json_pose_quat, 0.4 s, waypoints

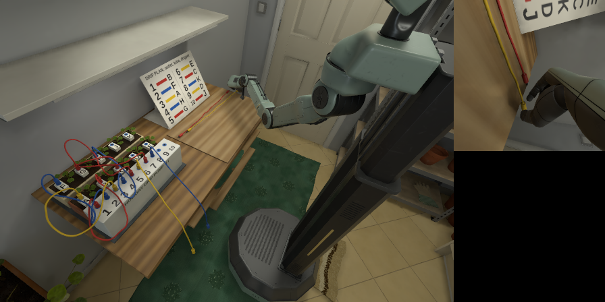R 643 -594 825, 4 -68 -74, 100 -1 6, 14, tips 19 33 149, 20 79 150, 8 52 90, -13 48 80. Base. Camera 131 674 1613, 27 -64 -72, -88 -46 9
{"arm": {"position": [0.643, -0.594, 0.825], "rotation": [0.275, 0.670, 0.647, -0.238], "gripper": 0.014, "thumb": [0.019, 0.033, 0.149], "index": [0.020, 0.079, 0.150], "middle": [0.008, 0.052, 0.090], "ring": [-0.013, 0.048, 0.080]}, "base": [0.000, 0.000, 0.000]}

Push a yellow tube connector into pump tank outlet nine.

{"arm": {"position": [0.644, -0.594, 0.818], "rotation": [0.314, 0.641, 0.621, -0.323], "gripper": 0.015, "ring": [-0.014, 0.048, 0.080]}}
